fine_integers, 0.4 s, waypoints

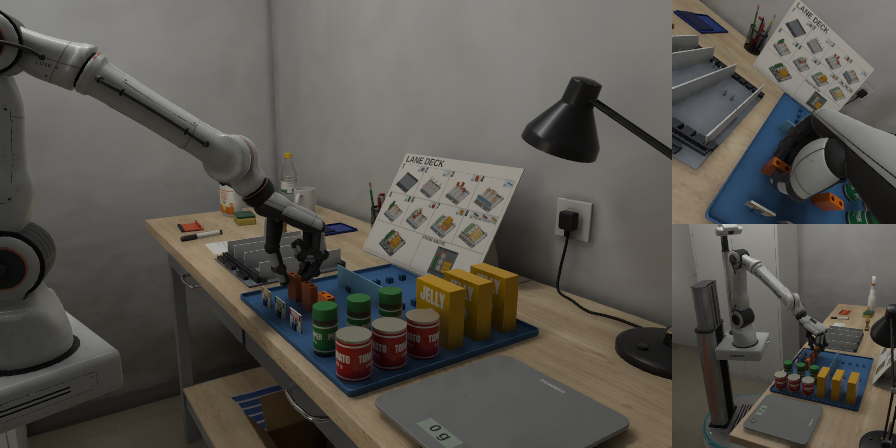R 529 -193 59, -1 0 -100, 97 -26 -1, 21, tips 22 44 177, 33 87 178, 8 86 178, -14 57 94, -30 55 84. Base. Camera -159 -1023 423, 68 70 -23, 71 -70 -2
52902,-19322,5851,-24892,-19050,75,2129,2181,4401,17727,3335,8689,17829,846,8631,17836,-1406,5706,9378,-3010,5529,8445,0,0,0

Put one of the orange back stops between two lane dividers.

52902,-19323,5850,-24892,-19051,78,0,2148,5045,17587,3339,7883,17787,846,7829,17799,-1423,5750,9321,-2966,5526,8444,-2,12,-1
